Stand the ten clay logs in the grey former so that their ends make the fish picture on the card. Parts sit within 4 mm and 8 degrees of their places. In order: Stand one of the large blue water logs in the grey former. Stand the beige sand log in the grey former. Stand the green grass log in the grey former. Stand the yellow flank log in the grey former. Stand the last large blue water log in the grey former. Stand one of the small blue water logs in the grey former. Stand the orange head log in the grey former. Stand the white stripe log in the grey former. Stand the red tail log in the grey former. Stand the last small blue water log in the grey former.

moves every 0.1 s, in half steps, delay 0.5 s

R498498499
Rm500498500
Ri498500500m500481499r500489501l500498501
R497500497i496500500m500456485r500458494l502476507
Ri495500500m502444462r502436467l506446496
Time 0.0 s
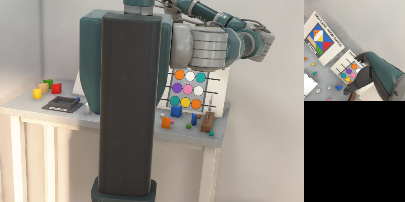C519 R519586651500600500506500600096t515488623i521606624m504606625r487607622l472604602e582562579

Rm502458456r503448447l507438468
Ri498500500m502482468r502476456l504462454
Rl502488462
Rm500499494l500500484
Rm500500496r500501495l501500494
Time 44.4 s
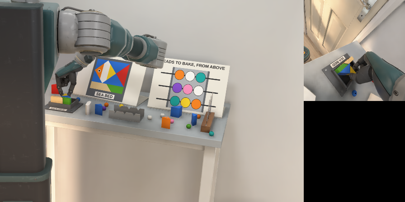C519 R424640656498600499401498489002t515534625i516557626m507545563r490542556l478542551e503581604

R500486498t500495499i499507499m500500502r500499501l500499501
R500474498t500491500i499511499m500499505r500497503
R507466496500502500500t500491499i499512499m500499504r500499506l501498505
R521462495500506500500t500495500i500507500m500498505r500499505l500499503
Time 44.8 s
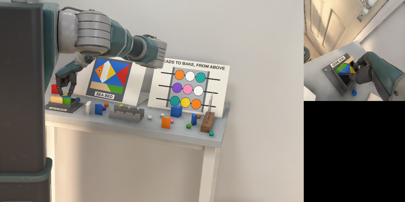C519 R424640656498600499401498489005t515532625i516558627m507545563r490542556l478542551e503581604

R553474491500514500500i500503500m500499504l500498506e549480473
R585488485500520500500m500500506r500500502l500499504e568482457
R613500482500526500500m500500502r500500502l501499504e583484436
R627500481500530500500m500500502r500500502e585484426
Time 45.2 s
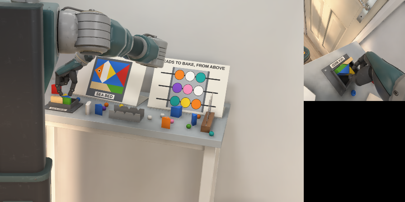C519 R424638656498600499401498489012t515527625i515564626m507545565r490541557l478541552e504580604

R633500482500534498500m500501502r500500502e581478420
R635500479498534499500r500500502e574476416
R635500479500532498500e564472418
R635498481500532498500
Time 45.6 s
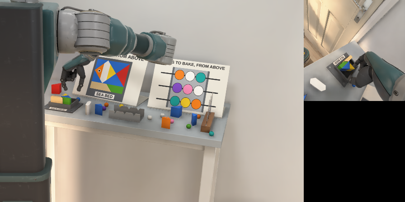C519 R434632655498600499400498497020t515522625i515571626m507543571r490540562l478539558e513577599

R635500481500532498500
R635500479500532498500
R635500479500532498500
R635500481500534498500
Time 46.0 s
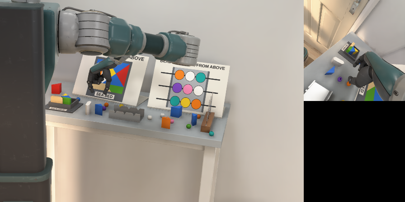C519 R464633651498600499403498522021t515522625i515572626m507544574r491540565l479539559e533571579

R635500481500534498500
R633500482500532498500
R627500481500530498500
R615502482500528498500
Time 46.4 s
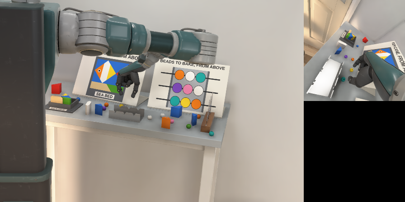C519 R488633648499600499409499541021t515522625i515572626m507544574r491540566l479539559e540566567

R585508485500522500500
R553516491500514500500
R523516494
R505510497500502498500
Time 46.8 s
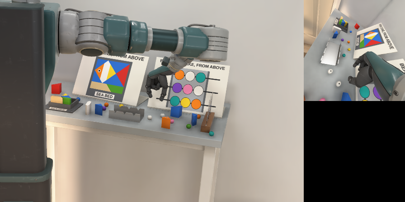C519 R516633644500600499421500561021t515522625i515572626m507544574r491540566l479539559e545561555

R498504499
hold
hold
hold
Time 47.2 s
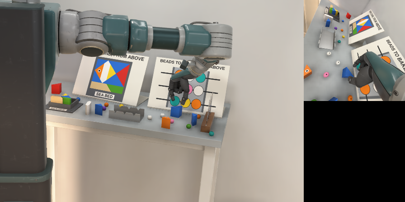C519 R535634642499600499431500572021t515522625i515572626m507544574r491540566l479539559e546558551

R497508497t500506500i500494500
R496518499
R498524499i500494500
R498520499t500505500i500494500
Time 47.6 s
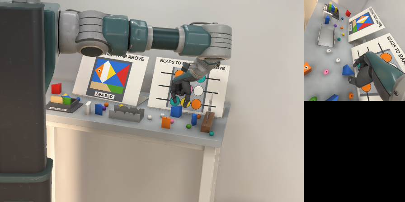C519 R536636642500600499432501573021t515522625i515572626m507544574r491540566l479539559e546559551

R497512497t500505500i500494500
Ri501494500
R498498499t500505500i501494500
Rt500501499i500497499
Rt500506498i501494498m500500499r500500499l500501499
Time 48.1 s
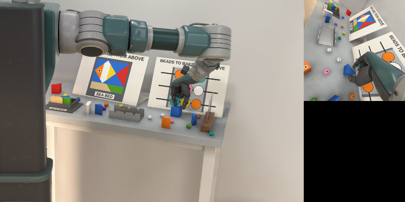C519 R535639642500600499432501573013t515527625i515566626m507544575r491540566l479539559e545560552

Rt501510496i502490496m500500497r500500497l500500498
Rt501511497l501500497
Rt501511497i501490497m500500497r500500497l501500497
Ri501490497m500500497r500500497
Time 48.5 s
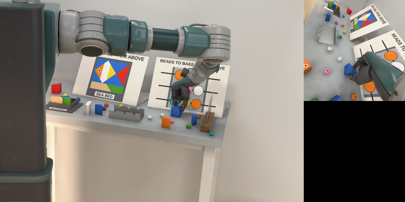C519 R535641642500600499432501573006t515531625i516561626m507544575r491540566l479539559e545560553

R498490499m500500497l500500498
R498480499i502489496m500500497r499500497l500500498
R494458499500502500500t501511497m500500497l500500498
R484432500500504500500m500500497r500501497l500501498
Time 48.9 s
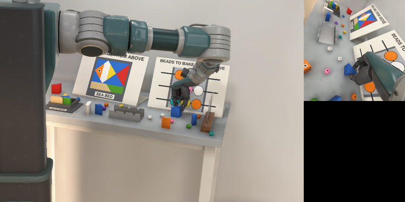C519 R535641642500600499432501573004t515532624i516559625m507544572r491540563l479539557e545560553

R458428504502508500500
R422446511502512500500m500500497r500501498l500501498
R391472517500518500500
R369488522500522502500
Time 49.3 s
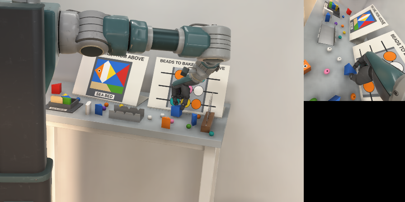C519 R535639642500600499432501573004t515533624i516559625m507544569r491540560l479539555e545560552

R359496522500524502500m500501498r500501499l500501499
R357496521500524502500e491522546
R359496520500526502500
R359496520502526501500r499502499
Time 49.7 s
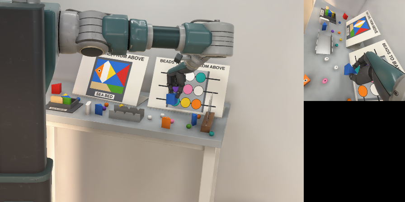C519 R528628643500600500436500577004t515533624i516559625m507544566r491541558l479540553e546556549

R359500520502526501500
R359498522502526501500
R359498522500526502500
R359498522500524500500e432548601
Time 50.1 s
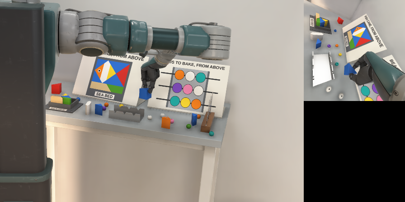C519 R501627648500600500448500586005t515533624i516559625m507545563r490541556l478541551e545560555

R361498522502524500500e418546603
R363498521502524500500e408544597
R379502518502522500500e407540583
R404506513502518500500e420530561
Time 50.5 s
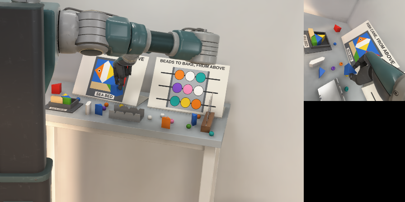C519 R473627652499600501464499593005t515533624i516559625m507546563r490543556l478541551e538568570

R438518507502512500500
R469532501
R491536498500502500500
R500526498
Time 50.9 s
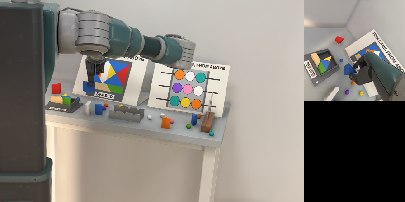C519 R442626658499600502483498598005t515533624i516559625m507546563r490543556l478541551e517580594

R498512499
R497506497
hold
hold
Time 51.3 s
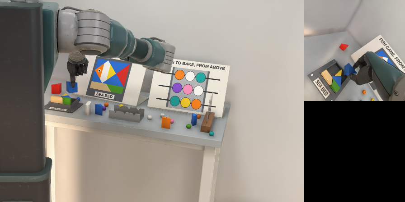C519 R431631660500600503490497599005t515533624i516559625m507546563r490543556l478541551e510584599

hold
R497500497500498500500
R494500493499498502500
R492502492
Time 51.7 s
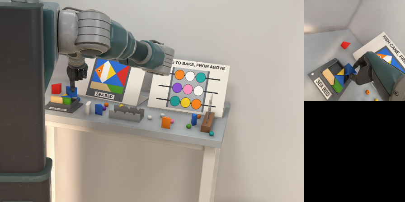C519 R431634660499600503490497599005t515533624i516559625m507546563r490543556l478541551e509585598

R494504493
R495508497t502511497
R498512499
R498514499
R498518499
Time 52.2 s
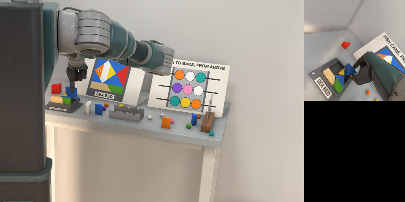C519 R431634659499600502489498599005t515533624i516559625m507546563r490543556l478541551e510585598

R498516499
R496514499
hold
R498504499
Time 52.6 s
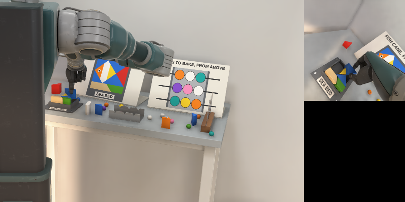C519 R430636659498600502489498599005t516533624i516559625m507546563r490543556l478541551e509586598

hold
hold
hold
R498500499t501509498i501493498
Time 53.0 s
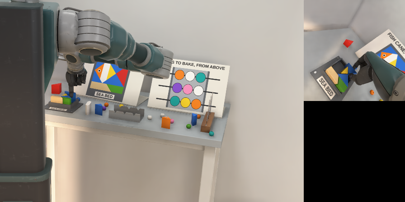C519 R430639659498600502489498599005t516533624i516559625m507546563r490543556l478541551e509588597

Rt500503499i500497499
R497500497t500499500i500501500
Ri500501500
R497496497t500498500i500502500
R500494498t500498500i500502500
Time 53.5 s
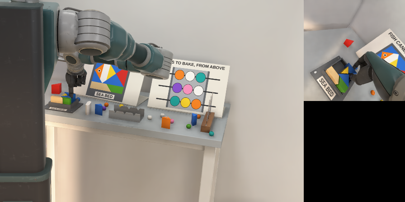C519 R430640659498600502489498599005t516532624i516559625m507546563r490543556l478541551e508588597

R498484499t500495500i499506500m500500502r500499501l500499501
R500474498t500496500m500501504r500499502l501498503
R503464495500504500500m499499505r500498506l501498505e509482504
R512464489499510504500i500502500m499498507r500499504e516482498
R531476474498526509500m499499504r500497504e529492483
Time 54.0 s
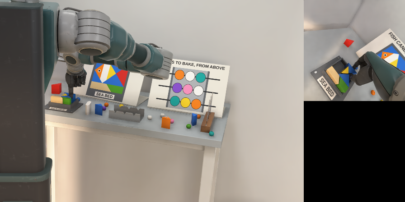C519 R430640659498600502489498599008t516531624i516561625m507545563r490543556l478541551e508588597

R552490458499542515500m500501503r500498503l500500502e539502466
R567500444500558518500m500500502r500499503
R573502439503564522500m500500502l500500502
R577500436505568521500m500500502r500500502
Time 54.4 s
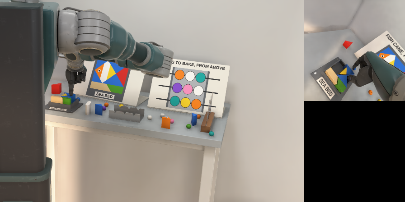C519 R430636659498600502490498599015t515526624i515567626m507546566r490542558l479540554e509586598

R577502436507568521500m500500502r500500502l501500502
R573502439509566518500
R566506442510560516500r500501501e536496452
R549512457509544510500m500500501
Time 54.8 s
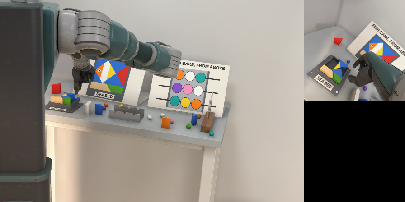C519 R439633652489599504517498599015t515526624i515568626m506545571r490539563l478539557e516586592

R530518470506528507500
R511518487503514503500
R502512493
R498506499
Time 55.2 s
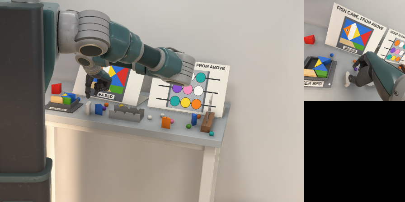C519 R455633640479596517559499581015t515526624i515568626m506544573r490539566l479539559e526588580

hold
hold
hold
R497510497t500505500i500495500
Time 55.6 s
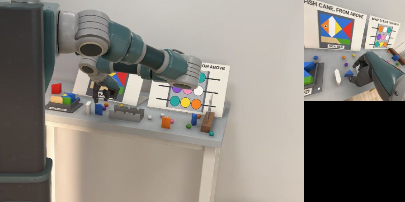C519 R462635634478594526576500565015t515526624i515568626m506544574r490540566l479539559e529588575

R497520497500498498500
R497524497i500494500
R498520499t499504500i500494500
R498512499t500504500i501494500
Rt500504500i501494500
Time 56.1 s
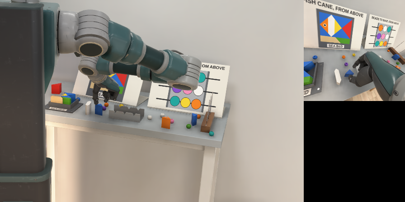C519 R462636634478594526576500565015t515526624i515568626m506544574r490540566l479539559e529588575

Rt500504500i501494500
Rt500504500i501494500
Rt500502500i500497499
Rt501506498i501493497m500500498r500500498l500500499
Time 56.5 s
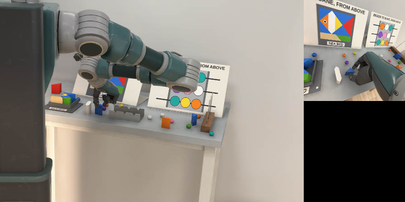C519 R462641634479594526576499565007t515531624i515561626m506544574r490540566l479539559e529590574

Ri501493497m500500497r500500497l500500497
Rt500512497i501492498m500500497
Rt501514497m500500497r500500497
Rm500500497r500500497l501501498
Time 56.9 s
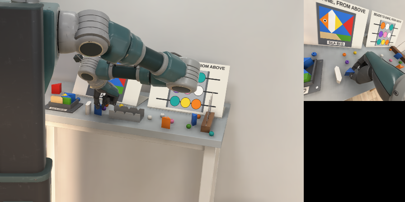C519 R462641634479594526576499565001t515534625i516556627m506544574r490540566l479539559e529590574

Ri501491497m500500497l501501498
R500494498m500500497r500500497l501501498
R500484498t501510497i502488496m500500497l500500498
R498462499m500500497r500501497l500500498
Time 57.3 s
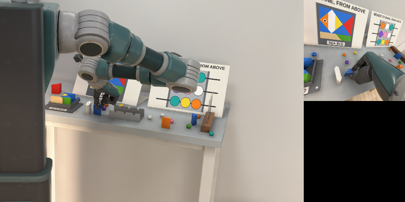C519 R462641634479594526576499565000t515533625i517552626m506544571r490540563l479539557e529590574

R496436499m500500497l500500498
R492428502500492500500t501511496l500501498
R485442506500478500500m500501498r500501499
R474466513500460500500t501512496i502488496r500501499e519466493
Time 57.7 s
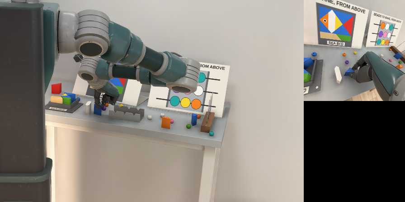C519 R462641634479594526576499565000t515536625i516555627m506544568r490540560l479540555e529590574

R465484519500444500500l500501499e522462488
R458496523500434502500t501513496i502487495r499501499
R454498524500428502500t501514496i502486495r499501499
R452498524500426502500
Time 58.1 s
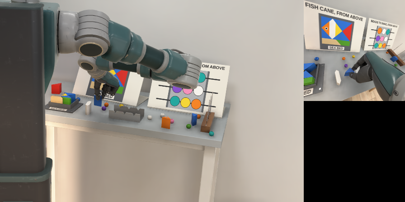C519 R461630634478594526575499567000t515536625i516555626m506544564r490541558l479541552e530587575

R451496527500426502500r500501499
R451500527500426502500i503485495
R451498527500426502500
R450498525500426502500
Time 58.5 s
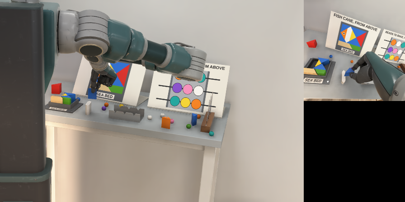C519 R455626638471594516547500588000t515536625i516554626m506545563r490542557l478542551e533581574

R449498525500426500500
R447500527500426500500
R447498527500428500500
R449498525502428501500t503514495
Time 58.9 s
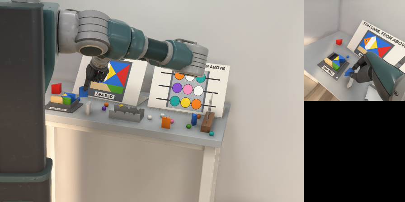C519 R444626643467594496492501600000t515536625i517555627m506545563r490543556l478542551e532578577

R448498523502426501500
R448500521500426500500
R446498522500426500500e401506574
R445498520502428500500
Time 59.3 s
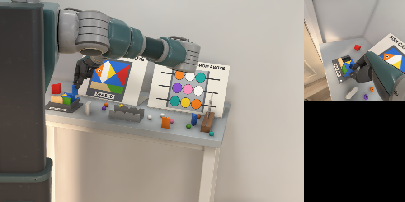C519 R435626648473594479444503583000t514536625i518555627m506545563r490543556l478542551e524579588

R448498521502430500500
R454502515501438498500
R466508511501452498500t504513496
R481520505501470498500
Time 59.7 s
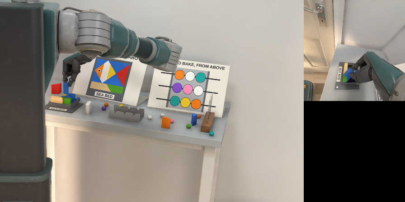C519 R426626652484594469414502551000t515537625i518555627m506545563r490543556l478542551e512581598

R492532502502486500500
R498536499
R500526498
R498512499
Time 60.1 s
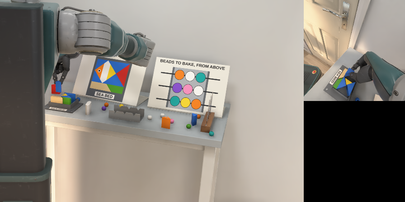C519 R417626656500594465400502505000t515537625i518555627m506545563r490543556l478542551e490581611

hold
hold
hold
R501502496499504504500
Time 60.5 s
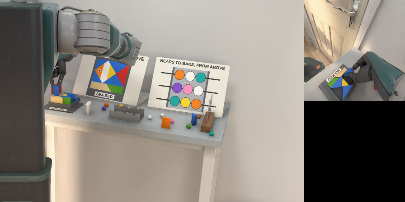C519 R414632657505594466400502491000t516536625i518554627m506545563r490543556l478542551e481582613

R502502493499510511500
R502504493
R501504496499506504500
R497508497
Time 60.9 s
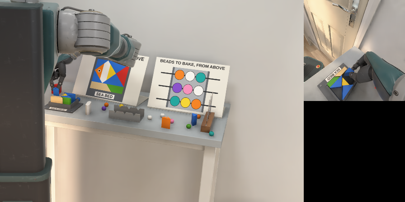C519 R414634657505594466400502491000t516536625i518554627m506545563r490543556l478542551e481583613

R497512497
R497514497
R497518497
R497516497
